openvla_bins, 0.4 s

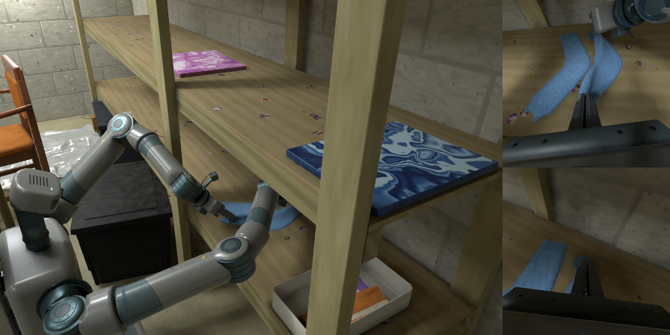R 187 126 1532, 48 22 85, 80 29 -53, 3. L -77 179 1432, 52 46 72, 62 37 -69, 3. Base. Camera 878, 0 -88 -47

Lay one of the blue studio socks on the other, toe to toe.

110 100 155 127 130 127 2 108 99 158 128 128 128 10 128 128 128
